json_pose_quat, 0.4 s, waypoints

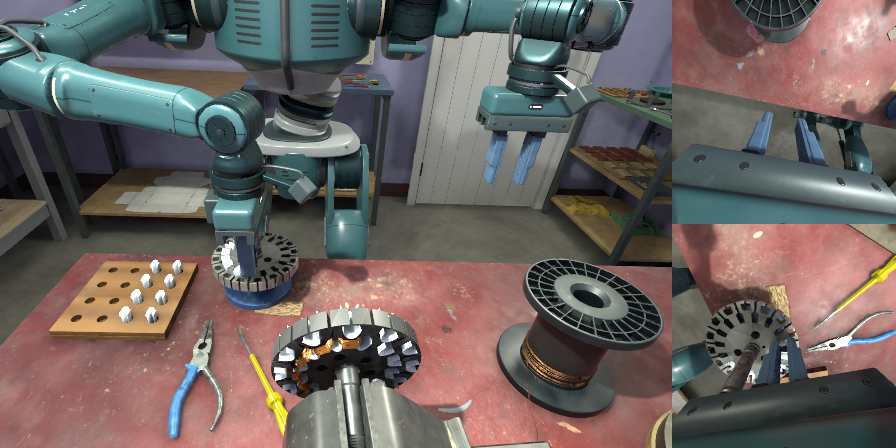R 410 -32 86, 0 1 -100, 100 1 0, 11. L 332 341 206, -1 1 -100, 0 -100 -1, 33. Base. Camera 844 77 432, -85 3 -53, 0 100 4
{"right": {"position": [0.410, -0.032, 0.086], "rotation": [0.005, -0.702, -0.712, -0.002], "gripper": 0.011}, "left": {"position": [0.332, 0.341, 0.206], "rotation": [0.004, -1.000, 0.001, 0.005], "gripper": 0.033}, "base": [0.000, 0.000, 0.000]}

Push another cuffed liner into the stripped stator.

{"right": {"position": [0.410, -0.032, 0.078], "rotation": [0.003, -0.702, -0.712, -0.002], "gripper": 0.021}}
